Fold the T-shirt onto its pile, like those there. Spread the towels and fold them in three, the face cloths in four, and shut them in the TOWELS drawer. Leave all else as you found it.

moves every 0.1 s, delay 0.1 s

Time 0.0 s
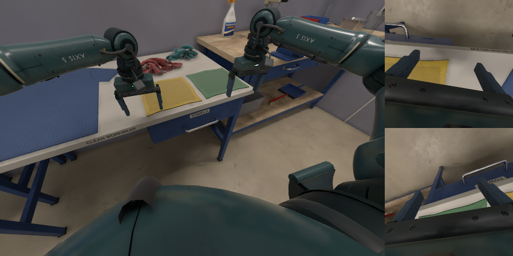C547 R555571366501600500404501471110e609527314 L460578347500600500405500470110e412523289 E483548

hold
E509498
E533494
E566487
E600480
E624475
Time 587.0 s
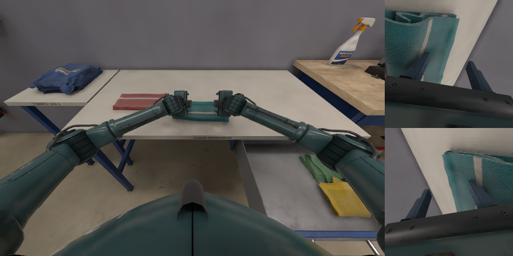C545 R538596393490552585500585447075e601569299 L498595394521551583499415553074e425571305 E500546

hold
hold
R500500498 L500501497
R500500495 L500501493
R500501491 L499501490
R500501488 L499501488
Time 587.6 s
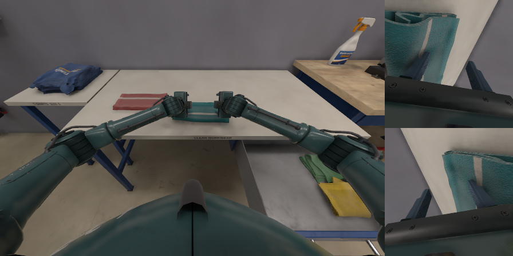C545 R538596392490552585500585447075e602569298 L498595392521551583499415553074e424572304 E500546

R501500486 L500501485
R501500484 L500501483
R500501484 L499501483
R500501485 L499501483
R500500485 L500501483
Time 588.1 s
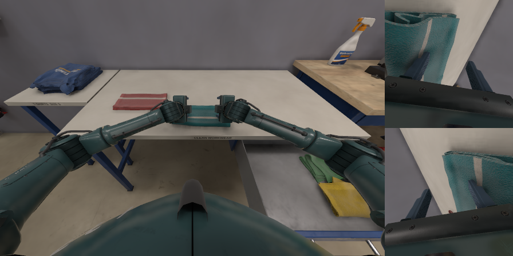C545 R538596384490552585500585447075e606570295 L498596384521551583499415553074e421574302 E500546

R500500484 L500501483
R500501484 L500500483
R500501484 L500500483
R500501484 L500501483
R500500484 L499501483
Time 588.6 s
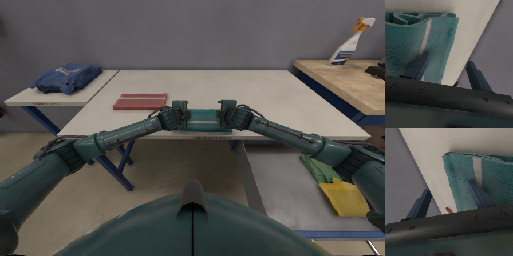C545 R538596375490552585499585447075e609571291 L498595375521551583499415553074e418576299 E500546

R500500484e506498496 L499501483
R500501484 L500501483
R500500485 L500500484e495499498
R501500485 L500500484
R500501485 L499500485
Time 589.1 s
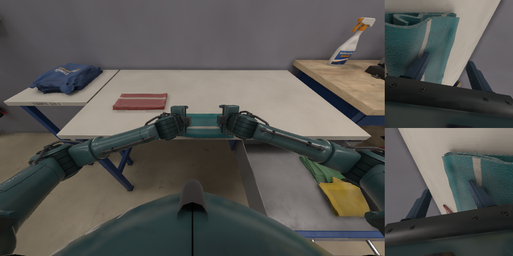C545 R538596367490552585499585447075e612571288 L498595366521551583499415553074e415577297 E500546

R500501487 L500501486
R500500490 L500501489
R501500493 L500501492
hold
R500501499
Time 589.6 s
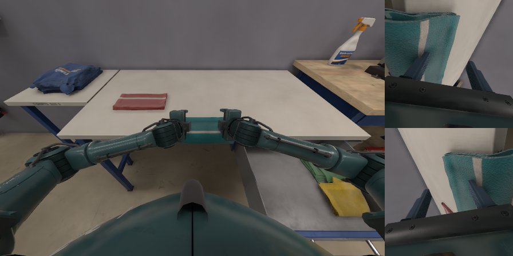C545 R538596361490552585499585447075e614572286 L498595359521551583499415553074e414578296 E500546

hold
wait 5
R500500499 L500500499
R500500497
R500500495 L500501498
R500501494 L500501497
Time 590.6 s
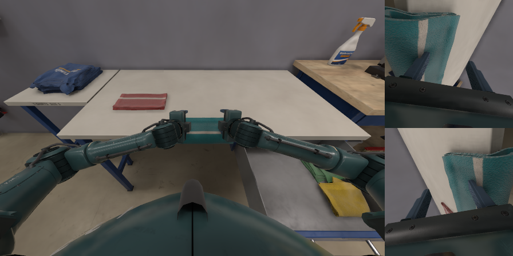C545 R538596360490552585499585447075e614572286 L498595359520551583499415553074e414578296 E500546

R500501495
R500501497 L500500498
hold
R501500499
hold
